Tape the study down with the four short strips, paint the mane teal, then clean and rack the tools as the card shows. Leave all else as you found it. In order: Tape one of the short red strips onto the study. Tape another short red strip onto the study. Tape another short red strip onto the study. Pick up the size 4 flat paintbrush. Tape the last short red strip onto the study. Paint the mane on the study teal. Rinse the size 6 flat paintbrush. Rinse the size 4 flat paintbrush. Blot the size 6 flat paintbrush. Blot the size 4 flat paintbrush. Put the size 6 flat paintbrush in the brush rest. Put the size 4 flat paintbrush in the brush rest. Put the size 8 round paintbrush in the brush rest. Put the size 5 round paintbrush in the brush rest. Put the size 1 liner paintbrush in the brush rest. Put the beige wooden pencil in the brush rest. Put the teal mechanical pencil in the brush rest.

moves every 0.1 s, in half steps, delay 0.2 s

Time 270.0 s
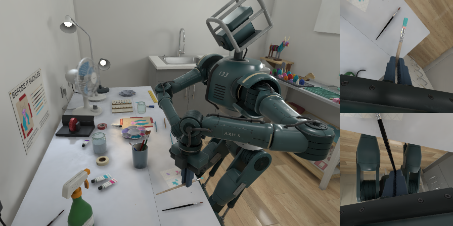C525 R539652472545579542432500573004e497593519 L517623382500600500568500427007e591567364

R502502502
hold
R502502502
R502502502
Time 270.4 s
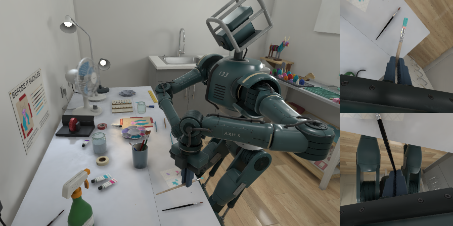C525 R539653472545579542432500573004e497593519 L517623382500600500568500427007e591567364

R504502503
R504500503500500500500
R502500502
R502502502
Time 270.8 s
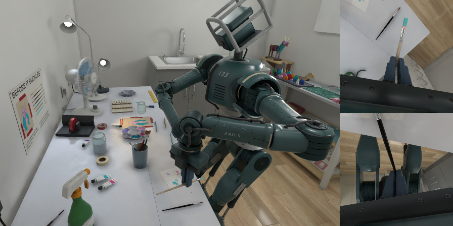C525 R539654472545579542432500573004e497593520 L517623382500600500568500427007e591567364

hold
R502502502
R502500502
hold
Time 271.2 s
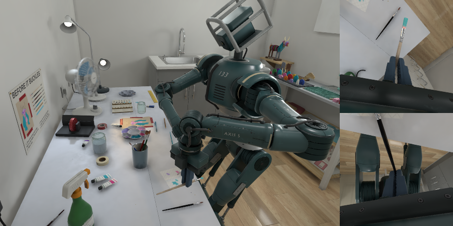C525 R540654473545579541432500573004e497594520 L517623382500600500568500427007e591567364

R502500500
hold
hold
R502472502 L500476500
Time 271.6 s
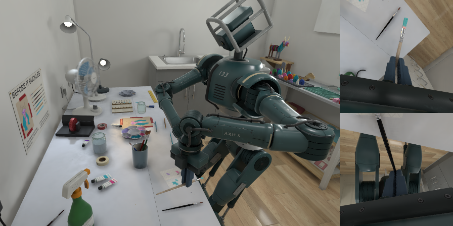C525 R540654473545579541432500573004e497594520 L517623382500600500568500427007e591567364

R501442504498500502500 L500452500
R485428514490500510500 L500440500
R469432527482500519500 L500444500500500498500
R449434541474500530500 L500466500
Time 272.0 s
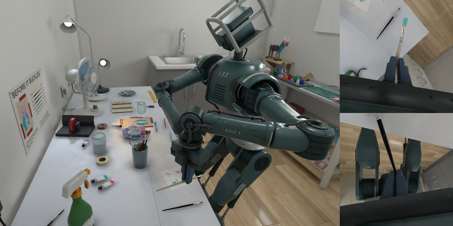C525 R540646473543581540432500573004e493588523 L517616382499600500568501427007e590567364

R436438549467500536500
R428442556464500538500
R426448559467500535500 L500500500
R425456563474500528500
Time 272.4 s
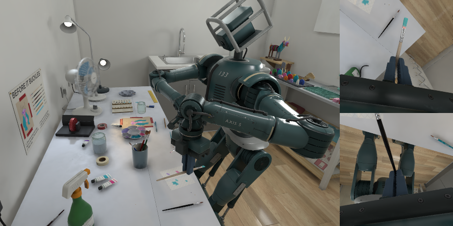C525 R528632482523595521432500574004e485574542 L517610382500600500568500427007e589566364

R425466565482500521500
R422480571489498514500
R421490575494498509500e522488612
R420498577497500506500e531494608
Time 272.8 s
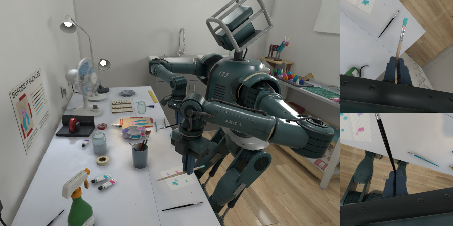C525 R512624496504600503432501573004e486567568 L517610382500600500568500427007e589566364

R422500579e536496598 Le502498502
R420500579500500502500e540502591
R420498579e542500581
R420502579e540502569
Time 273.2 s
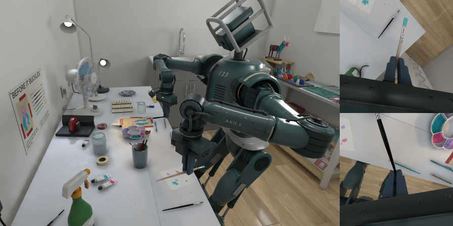C525 R496623512501600501432500573004e493567589 L517610381500600500568500427007e590565364

R420500579500500500500e540498558
R420500579
R425500573500500502500
R452500548
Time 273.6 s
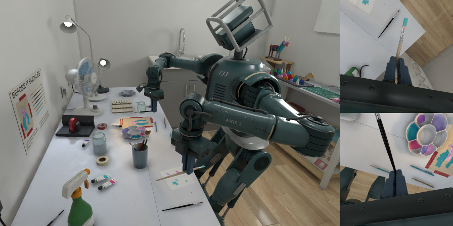C525 R479623529501600500432501573004e501567602 L517610382500600500568500427007e590565364

hold
hold
hold
hold
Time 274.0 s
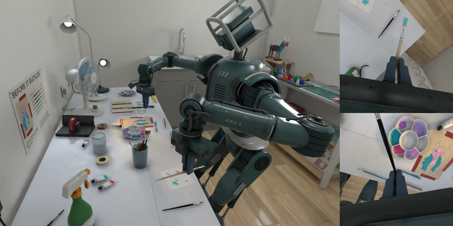C525 R471623538500600500432500573004e504567605 L517610382500600500568500427007e590565364

hold
hold
B500498500
B500496500
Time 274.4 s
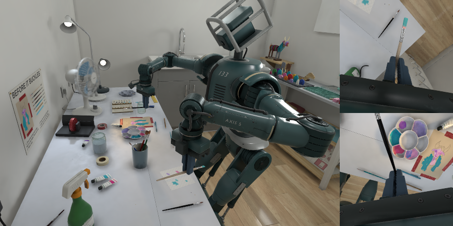C525 R471623538500600500432500573004e504567604 L517610382500600500568500427007e590565364

B501494500
B501491500
B501489500
B501487500
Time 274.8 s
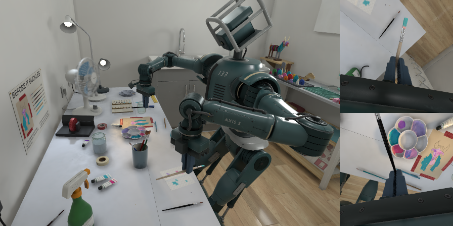C525 R470623539500600500432500573004e503567607 L516610383500600500568500427007e589565366

B502485500
B502483500
B502482500
B502480500
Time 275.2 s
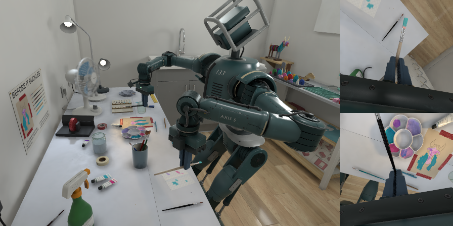C525 R468623545500600500432500573004e501567613 L514610389500600500568500427007e587565372

B502477500
B503475500
B503474500
B503472500
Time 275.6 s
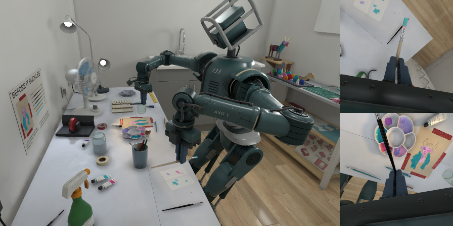C525 R465623553500600500432500573004e498567622 L511610397500600500568500427007e584565381

R500500500 B503471500
B503469499
B503468499
B503466500
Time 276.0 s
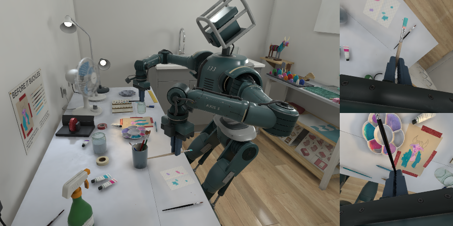C525 R461623565500600500432500573004e494567633 L507610409500600500568500427007e580565393

B504465500
B504464500
B504463500
B504462500
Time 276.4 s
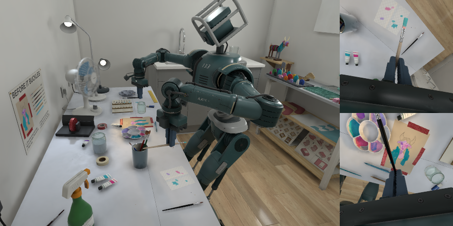C525 R457623579500600500432500573004e489567647 L503610423500600500568500427007e575565407

B504461500
B504460500
B504459500
B504459500
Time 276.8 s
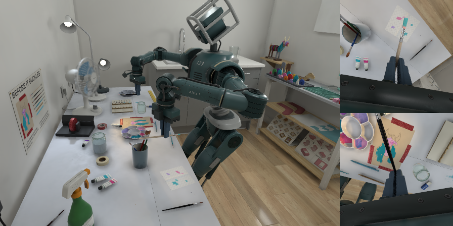C525 R451623594500600500432500573004e484567663 L497610438500600500568500427007e569565423

B504459499
B505459499
B505458500
B505458500
